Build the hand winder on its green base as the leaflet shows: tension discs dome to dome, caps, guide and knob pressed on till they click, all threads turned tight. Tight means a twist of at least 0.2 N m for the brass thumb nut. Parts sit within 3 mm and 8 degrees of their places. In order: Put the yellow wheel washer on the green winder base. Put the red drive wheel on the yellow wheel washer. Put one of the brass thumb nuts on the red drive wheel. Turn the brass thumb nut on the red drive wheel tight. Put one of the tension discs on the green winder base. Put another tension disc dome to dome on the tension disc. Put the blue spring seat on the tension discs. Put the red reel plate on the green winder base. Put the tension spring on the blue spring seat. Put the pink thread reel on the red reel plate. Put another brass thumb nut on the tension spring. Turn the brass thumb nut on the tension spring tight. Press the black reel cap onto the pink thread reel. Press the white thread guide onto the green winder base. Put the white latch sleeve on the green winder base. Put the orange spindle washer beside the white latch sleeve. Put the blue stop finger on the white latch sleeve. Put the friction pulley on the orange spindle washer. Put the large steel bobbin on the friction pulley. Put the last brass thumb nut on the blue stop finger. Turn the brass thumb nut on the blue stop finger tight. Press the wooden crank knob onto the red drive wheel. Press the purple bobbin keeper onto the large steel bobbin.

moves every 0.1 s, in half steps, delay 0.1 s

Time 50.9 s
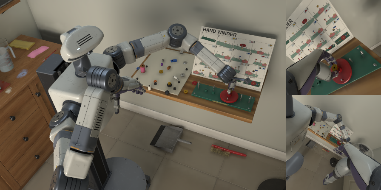C545 R465679429500600500553500585096t515488623i521606624m504606625r487607622l472604602e427679348 L594776531500600500453500412018t514472624i524439626m506438625r490457556l478458551e523700560

L500506500
L500506500
hold
hold
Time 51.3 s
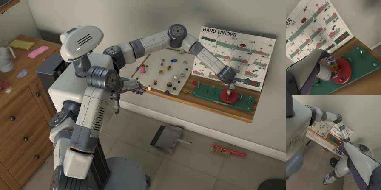C545 R465679429500600500553500585096t515488623i521606624m504606625r487607622l472604602e427679348 L594777531500600500453500412018t514472624i524439626m506438625r490457556l478458551e523700560

L500500500t502488497m500504498
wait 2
L500500500500508500500
L500500500500520500500
L502500501500554500500
